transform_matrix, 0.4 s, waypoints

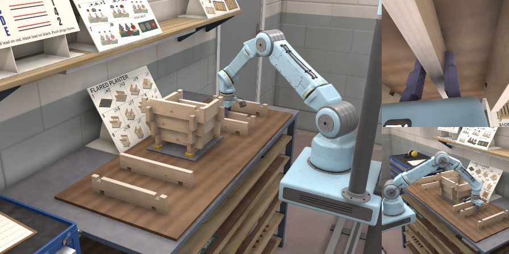R 603 -271 46, 0 0 -100, 0 100 0, 27. Base. Camera -176 1486 795, 45 -81 -39, -88 -48 0
matrix: -1.000 -0.005 0.002 0.603 -0.005 1.000 0.004 -0.271 -0.002 0.004 -1.000 0.046; gripper: 0.027
base: 0.000 0.000 0.000

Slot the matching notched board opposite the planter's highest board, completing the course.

matrix: -1.000 -0.005 0.002 0.603 -0.005 1.000 0.004 -0.271 -0.002 0.004 -1.000 0.047; gripper: 0.001
